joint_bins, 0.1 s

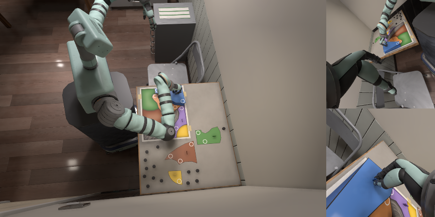R joints 56 40 -57 121 73 -129 135, 456 -106 50, 0 1 -100, 97 -25 0, 0, tips 13 31 105, 18 42 106, 3 44 105. L joints 48 78 -7 112 150 -107 8, 401 270 283, 0 0 -100, -27 96 0, 81, tips 13 10 103, 18 -89 104, 3 -90 105. Torso joints 252. Base. Camera 161 -578 1137, 16 33 -93, 94 -32 4

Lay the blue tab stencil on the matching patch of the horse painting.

126 126 127 125 126 127 134 0 128 128 128 128 128 128 128 128 128 128 128 128 128 128 128 128 255 128 128 128 128 128 128 128 128 128 128 128 128 128
